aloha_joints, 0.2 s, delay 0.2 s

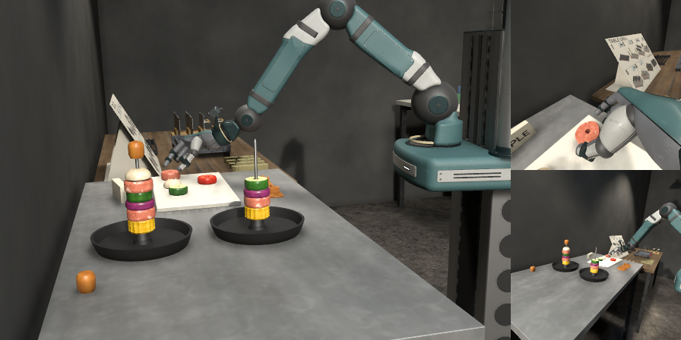R joints 8 40 106 -25 64, 739 -54 898, 63 46 -63, 59 -81 0, 42, tips 15 8 125, 15 85 126, 6 43 74. Torso joints 569. Base. Camera 536 1433 1200, -1 -98 -21, -100 2 -3
[0.134, 0.697, 1.842, -0.441, 1.120, 0.43, 0.015, 0.008, 0.125, 0.015, 0.085, 0.126, 0.006, 0.043, 0.074, 0.569, 0.000, 0.000, 0.000]

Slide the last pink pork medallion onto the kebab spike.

[0.125, 0.755, 1.815, -0.474, 1.122, 0.43, 0.015, 0.008, 0.125, 0.015, 0.085, 0.126, 0.006, 0.043, 0.073, 0.569, 0.000, 0.000, 0.000]
